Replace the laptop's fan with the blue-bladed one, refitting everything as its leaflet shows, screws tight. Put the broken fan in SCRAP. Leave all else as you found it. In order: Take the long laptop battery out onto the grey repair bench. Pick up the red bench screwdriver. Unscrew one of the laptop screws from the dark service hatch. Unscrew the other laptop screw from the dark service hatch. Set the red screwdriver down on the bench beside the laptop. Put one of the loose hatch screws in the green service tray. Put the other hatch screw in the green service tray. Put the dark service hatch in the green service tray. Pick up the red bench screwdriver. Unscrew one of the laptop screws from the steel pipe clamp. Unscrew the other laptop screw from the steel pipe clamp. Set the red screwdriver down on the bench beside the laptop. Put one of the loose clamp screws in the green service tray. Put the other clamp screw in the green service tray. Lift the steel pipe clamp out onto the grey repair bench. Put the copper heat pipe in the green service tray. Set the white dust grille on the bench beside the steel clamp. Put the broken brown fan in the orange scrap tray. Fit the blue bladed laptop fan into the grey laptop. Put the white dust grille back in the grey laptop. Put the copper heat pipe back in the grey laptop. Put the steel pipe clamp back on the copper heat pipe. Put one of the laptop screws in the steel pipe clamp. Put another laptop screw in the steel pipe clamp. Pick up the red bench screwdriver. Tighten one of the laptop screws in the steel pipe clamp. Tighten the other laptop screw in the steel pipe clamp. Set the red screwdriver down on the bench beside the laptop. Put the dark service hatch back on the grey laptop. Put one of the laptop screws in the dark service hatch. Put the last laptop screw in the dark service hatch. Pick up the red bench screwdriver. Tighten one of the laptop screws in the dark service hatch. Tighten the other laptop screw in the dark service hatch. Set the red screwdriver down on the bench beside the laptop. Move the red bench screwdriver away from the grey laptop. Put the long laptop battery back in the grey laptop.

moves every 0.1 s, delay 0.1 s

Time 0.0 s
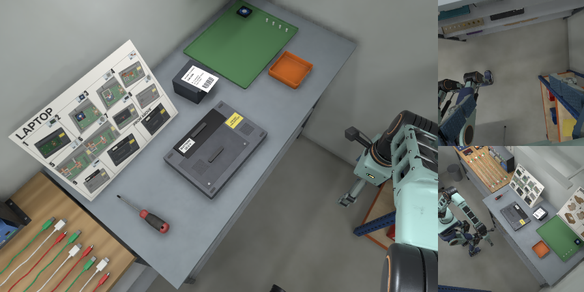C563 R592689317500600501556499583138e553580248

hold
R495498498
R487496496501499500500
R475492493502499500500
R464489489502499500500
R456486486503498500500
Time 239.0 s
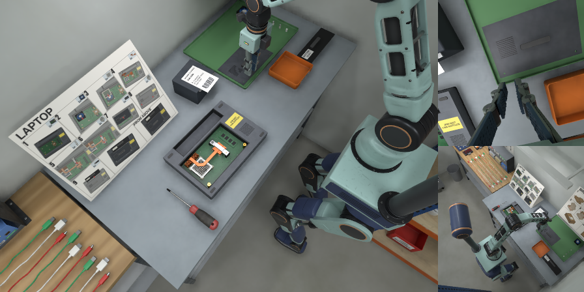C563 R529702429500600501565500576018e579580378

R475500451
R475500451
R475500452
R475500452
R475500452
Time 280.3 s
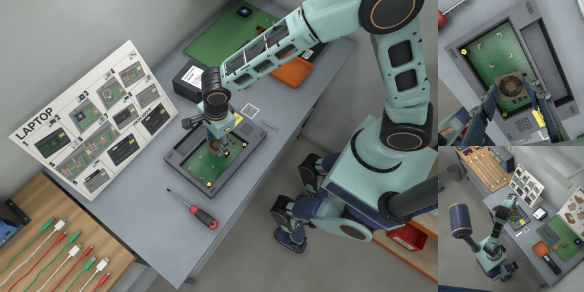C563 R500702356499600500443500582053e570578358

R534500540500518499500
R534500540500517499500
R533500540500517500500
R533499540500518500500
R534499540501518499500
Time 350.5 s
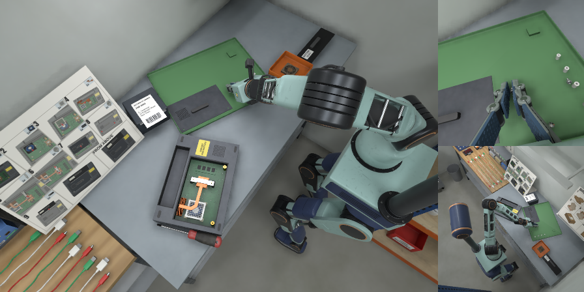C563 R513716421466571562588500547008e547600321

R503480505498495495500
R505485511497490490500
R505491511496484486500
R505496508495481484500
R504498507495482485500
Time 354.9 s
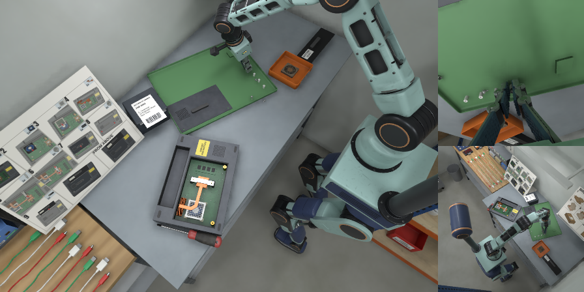C563 R528715444531593518451500587008e568600396

hold
R500500500
hold
hold
hold
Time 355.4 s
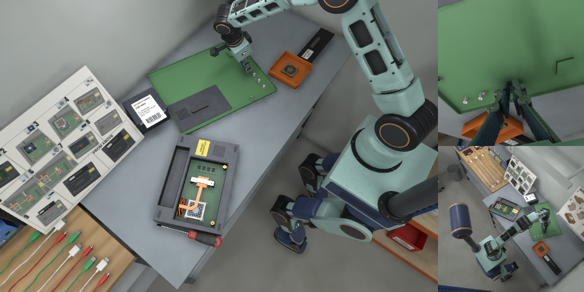C563 R528716444531593518451500587008e568600396

hold
hold
R500500500500500500514
R500500500500500500510
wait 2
R500495500
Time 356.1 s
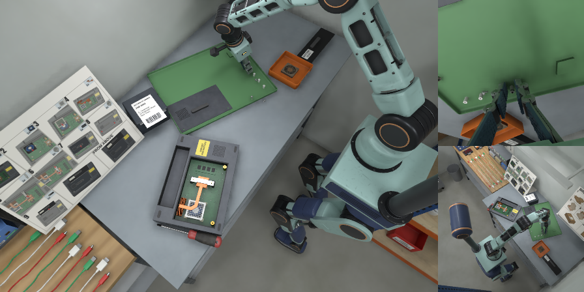C563 R528716444531593518451500587018e568600396

R500485500
R502480498500505501500
R505482495501515504497
R506487493502525506497
R506493492502532508497
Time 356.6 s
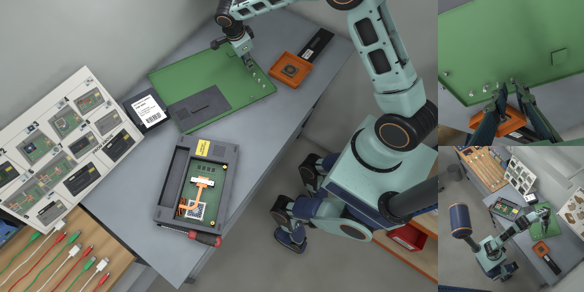C563 R529709443530594515460498592018e571596394

R506498493503537509500
R506499493503539510500
R506499493502538510500
R506500493502538510500
R506501493502538510500
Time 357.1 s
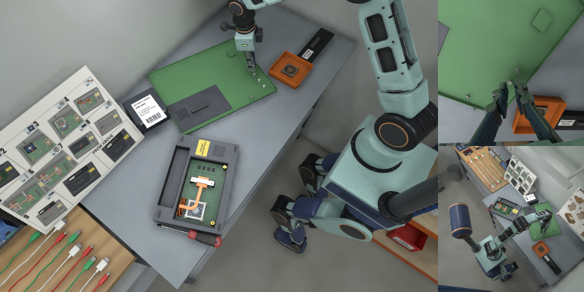C563 R532707439519598503527492596015e576590392

R506501493503538510500
R506502493503537509500
R505503493502532508500
R505507494501523506500
R504512497
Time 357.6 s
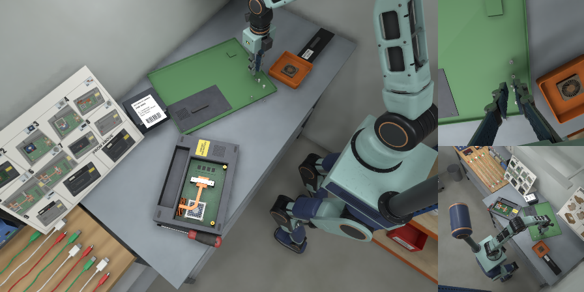C563 R535708436502600500582498557015e582583387

R502512498500502500500
R500507499
R500501499500500500500
R500499500
hold
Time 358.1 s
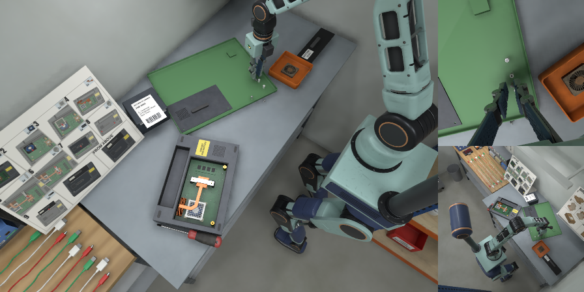C563 R536712434500600500587500549015e582583387

R500501500
R500502501
R500502501
hold
hold
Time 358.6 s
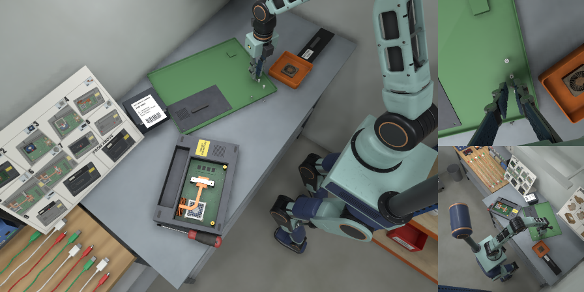C563 R536712435500600500587500549015e582584387

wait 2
R500501500
R500502500
R500504500
R500505500
R500505500
R500505500
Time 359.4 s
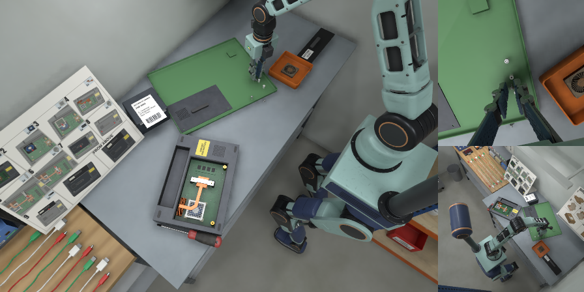C563 R536714435500600500587500549015e581584388

R500505500
R500505500
R500504500
R500504500
R500504500
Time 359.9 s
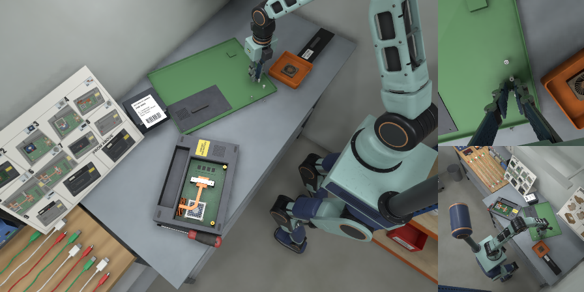C563 R536717435500600500587500549015e580586389

R500503500
R500500500
hold
hold
hold
hold
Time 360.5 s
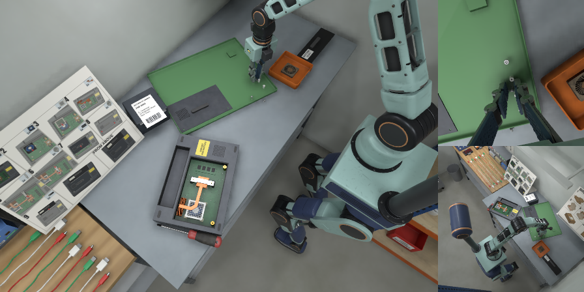C563 R536717435500600500587500549015e580586389

hold
R500500500499501500500
R500500500499501500485
hold
hold
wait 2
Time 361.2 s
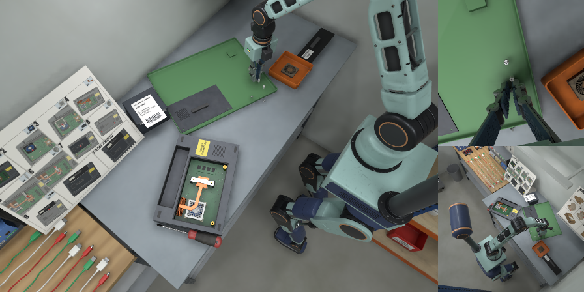C563 R536717435500600500588500548008e580586389

hold
hold
hold
R500499500
R500497500
R500495500
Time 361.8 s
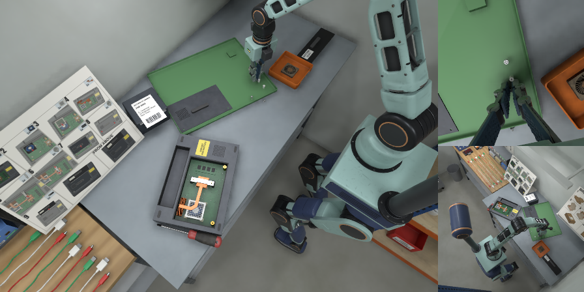C563 R536717435500600500588500548008e580586389

R500495500
R500495500
R500495500
R500494500
R500494500
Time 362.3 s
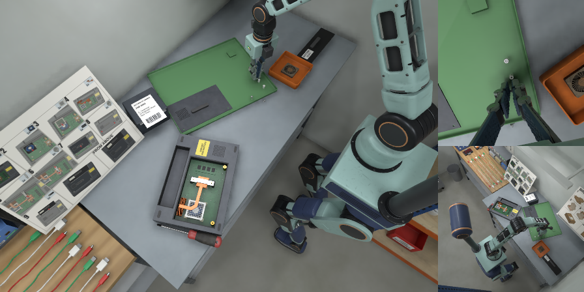C563 R536714435500600500588500548008e581585388

R500496500
hold
hold
R497495498500496500500
R493492495500489500500
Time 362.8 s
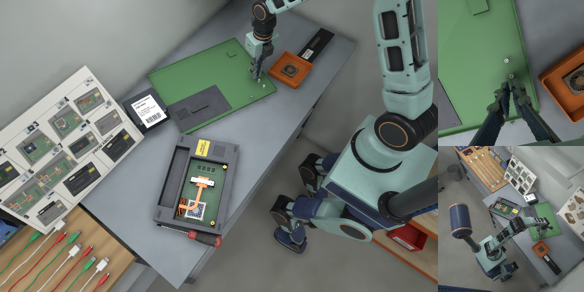C563 R536712435500600499588500548008e582584388

R490493493500477500500
R488497491500466500500
R485500490500460500500
R484500488499460500500
R483500488499459500500
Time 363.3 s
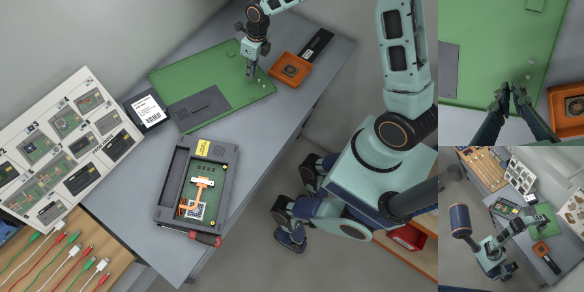C563 R530710430500600500549500587008e582584388

R483500488500459501500
R483501487500458501500
R484501488500459501500
R486502490499463500500
R488505491499468500500
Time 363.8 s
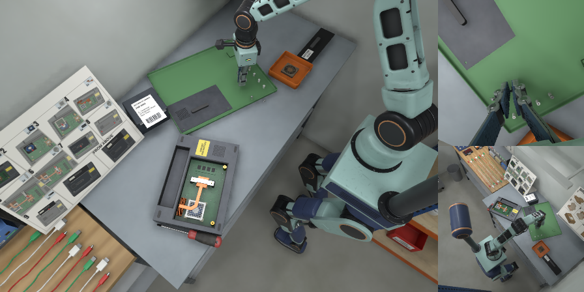C563 R521710423500600500475500597008e582586391

R491512494500480501500
R496517497500492501500
R499512499
hold
hold
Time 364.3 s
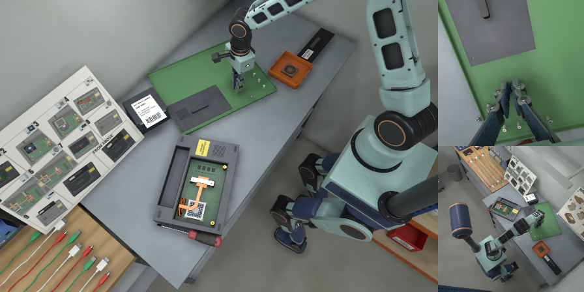C563 R518716421500600499451501587008e580590394

hold
hold
R500500500501500500500
R500502500
R500504500
R500505500
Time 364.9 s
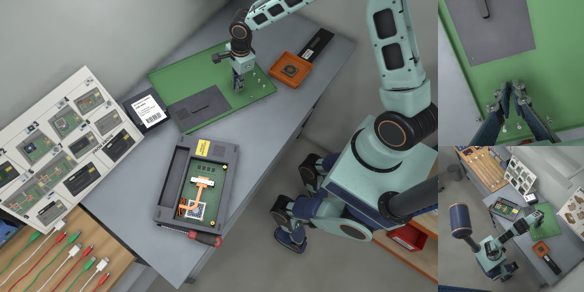C563 R518716421500600500451500587008e580590394

R500505500
hold
R500500500
hold
hold
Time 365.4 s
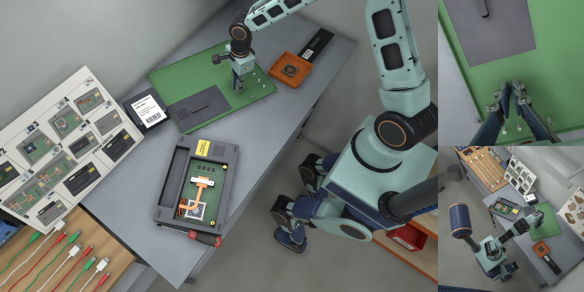C563 R518717421500600500451500587008e579590394

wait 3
R501500500500500500514
R501500500500500499512
R500500500
R499500500500500500500
hold
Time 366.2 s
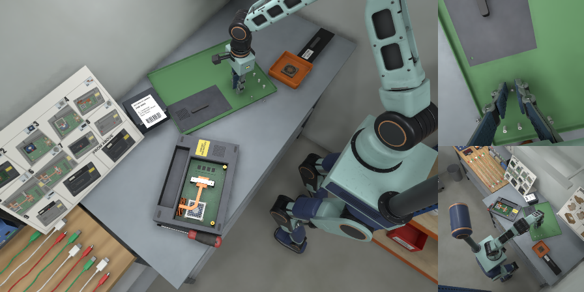C563 R518717421500600500451500587020e579590394

hold
R500497500499501501500
R501490501498501504500
R503489501496502510500
R504493500491504519500
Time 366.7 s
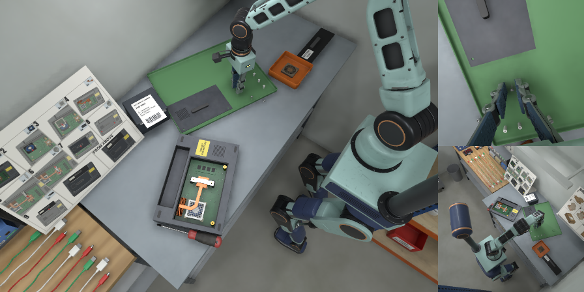C563 R518715421498600499452500588020e581589394

R504498501488506526500
R504500503487507529500
R504499502487507528500
R504499502487506527500
R503498502490505523500
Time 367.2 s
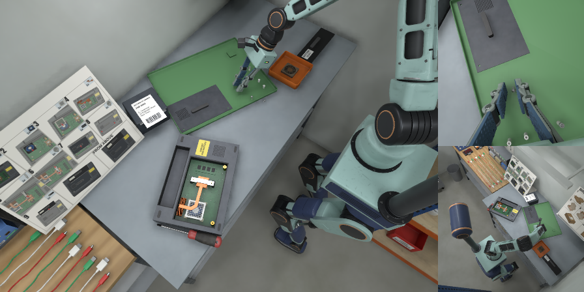C563 R520713422455588483462498593020e612593409

R502498502493504517500
R500498501496502509500
hold
R500501500499500501500
hold
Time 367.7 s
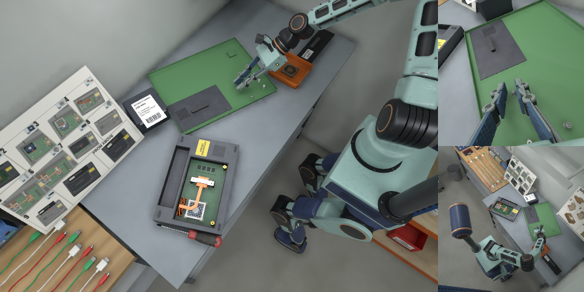C563 R521713423433571478468500595020e634609418

hold
hold
R501503500
R501505500
R501505500
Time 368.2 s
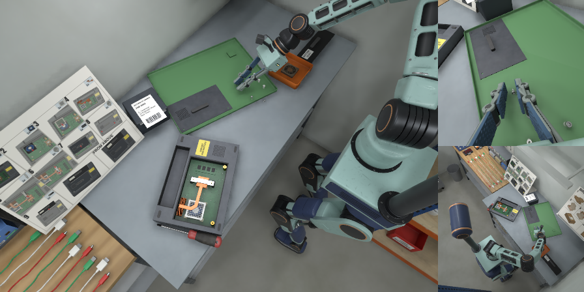C563 R522714423433571478468500595020e635610419

R500505500
R500505500
R500506500
R500505500
R500504500
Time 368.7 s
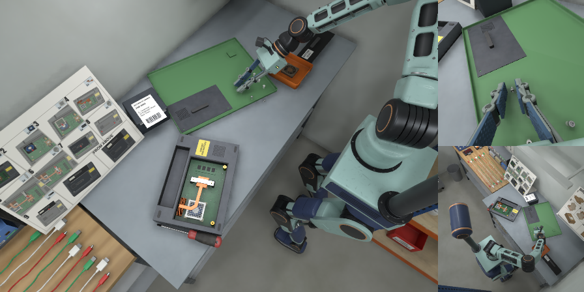C563 R522716423433571477468500595020e634612420

R500500500
hold
hold
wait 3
R500500500500500500480
hold
